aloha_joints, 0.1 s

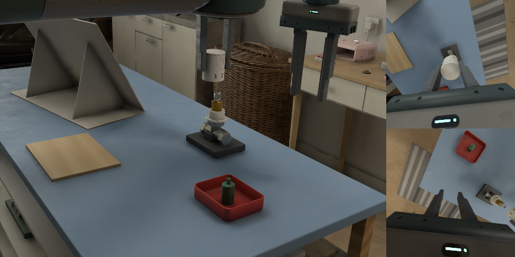R joints 91 17 -83 44 86 -95 7, 809 -204 195, 0 1 -100, -35 94 1, 42. L joints 92 7 -85 52 -92 95 124, 765 44 198, 0 0 -100, 98 -19 0, 49. Torso joints 744. Camera 137 -801 457, 52 77 -37, 83 -55 3
[1.598, 0.123, -1.488, 0.910, -1.603, 1.655, 2.163, 0.38, 1.587, 0.289, -1.457, 0.770, 1.502, -1.658, 0.118, 0.33, 0.744]

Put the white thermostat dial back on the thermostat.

[1.577, 0.085, -1.497, 0.878, -1.615, 1.629, 2.152, 0.31, 1.591, 0.304, -1.453, 0.743, 1.492, -1.663, 0.076, 0.33, 0.744]
